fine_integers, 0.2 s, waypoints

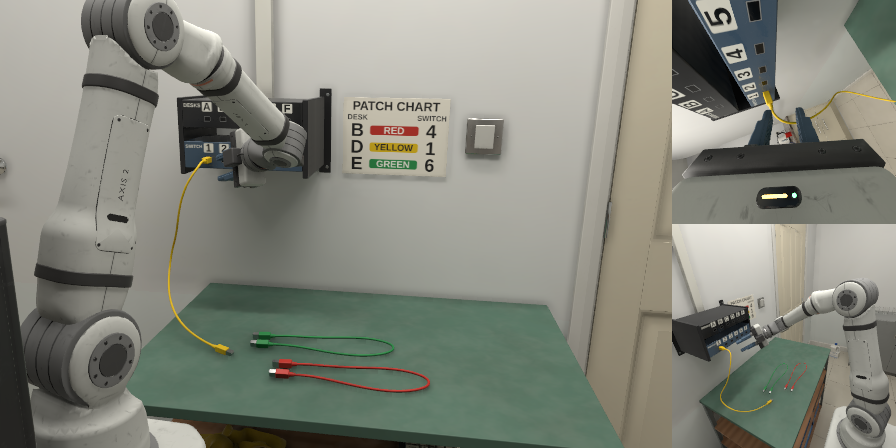R 614 30 1190, 57 76 -31, -29 -16 -94, 33. Base. Camera -507 -427 1380, 95 18 -25, 19 -98 1
61393,3017,119037,-17590,7181,-3421,3289,0,0,0

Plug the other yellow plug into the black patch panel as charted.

60808,2771,118484,-18592,8705,-3146,3289,-1,0,0
